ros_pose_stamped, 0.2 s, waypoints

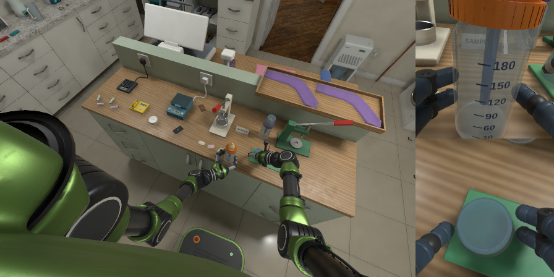R 634 -72 41, 55 20 -81, 34 -94 0, 58, tips 0 -38 146, 12 37 146, -12 37 146. L 565 74 48, 97 -18 -19, -18 -98 0, 50, tips 0 34 145, 12 -33 146, -12 -33 146. Base. Camera 99 24 948, 50 19 -85, 35 -94 0
right_pose: {position: {x: 0.6336, y: -0.0721, z: 0.0412}, orientation: {x: -0.937, y: -0.166, z: -0.302, w: 0.053}}
right_gripper: {position: 0.0582}
right_thumb: {thumb_x: 0.0000, thumb_y: -0.0381, thumb_z: 0.1457}
right_index: {index_x: 0.0115, index_y: 0.0372, index_z: 0.1464}
right_middle: {middle_x: -0.0115, middle_y: 0.0371, middle_z: 0.1463}
left_pose: {position: {x: 0.5650, y: 0.0745, z: 0.0476}, orientation: {x: 0.769, y: -0.068, z: 0.633, w: 0.058}}
left_gripper: {position: 0.0501}
left_thumb: {thumb_x: 0.0000, thumb_y: 0.0344, thumb_z: 0.1449}
left_index: {index_x: 0.0115, index_y: -0.0325, index_z: 0.1456}
left_middle: {middle_x: -0.0115, middle_y: -0.0330, middle_z: 0.1457}
base: {forward: 0.0000, left: 0.0000, turn_left: 0.000}

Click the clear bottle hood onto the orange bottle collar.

right_pose: {position: {x: 0.6335, y: -0.0724, z: 0.0414}, orientation: {x: -0.937, y: -0.166, z: -0.302, w: 0.053}}
right_gripper: {position: 0.0491}
right_thumb: {thumb_x: 0.0000, thumb_y: -0.0331, thumb_z: 0.1457}
right_index: {index_x: 0.0115, index_y: 0.0322, index_z: 0.1464}
right_middle: {middle_x: -0.0115, middle_y: 0.0321, middle_z: 0.1463}
left_pose: {position: {x: 0.5648, y: 0.0745, z: 0.0479}, orientation: {x: 0.769, y: -0.068, z: 0.633, w: 0.058}}
left_gripper: {position: 0.0355}
left_thumb: {thumb_x: 0.0000, thumb_y: 0.0005, thumb_z: 0.1330}
left_index: {index_x: 0.0115, index_y: -0.0045, index_z: 0.1376}
left_middle: {middle_x: -0.0115, middle_y: -0.0031, middle_z: 0.1361}
base: {forward: 0.0000, left: -0.0001, turn_left: 0.000}
